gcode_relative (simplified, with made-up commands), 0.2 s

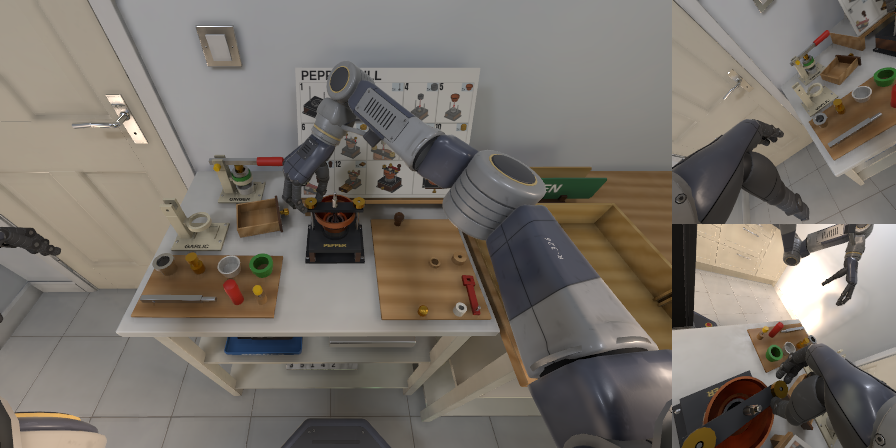R 547 59 153, 0 0 -100, -58 82 0, 27, tips 15 25 124, 24 67 126, 7 67 125, -10 40 66, -22 39 60. L 328 480 197, 0 0 -100, -100 0 0, 96, tips 15 12 123, 21 -106 124, 4 -106 125, -13 -107 122, -28 -104 102. Base. Head 0 49. Camera 112 2 577, 66 0 -75, 0 -100 0

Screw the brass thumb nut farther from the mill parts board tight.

T1 G91 G1 X-0.2 Y0.1 Z0.4 A0.1 B0.1 C1.2 S25.9
T1 M100 (thumb) 1.1 0.2 0.1
